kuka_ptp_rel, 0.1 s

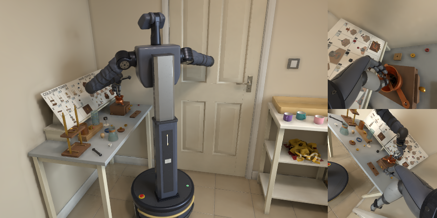R joints 61 60 -71 133 82 -58 -11, 359 -111 1048, 0 0 -100, 18 98 0, 96, tips 15 -12 123, 21 106 124, 4 106 125, -13 107 122, -28 104 102. L joints 28 47 -47 113 19 -77 61, 518 245 932, 2 2 -100, -98 -18 -2, 11, tips 16 -31 125, 25 -58 126, 7 -56 125, -10 -43 56, -22 -42 51. Torso joints 806. Base. Camera -1477 403 1541, 89 -26 -36, -29 -96 -3

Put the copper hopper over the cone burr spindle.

R: PTP_REL {A1 -0.02, A2 0.12, A3 0.02, A4 0.16, A5 -0.04, A6 0.04, A7 0.04}
L: PTP_REL {A1 -0.24, A2 -0.03, A3 -0.08, A4 -0.01, A5 -0.30, A6 0.17, A7 0.15}
L: GRIP(0.4)
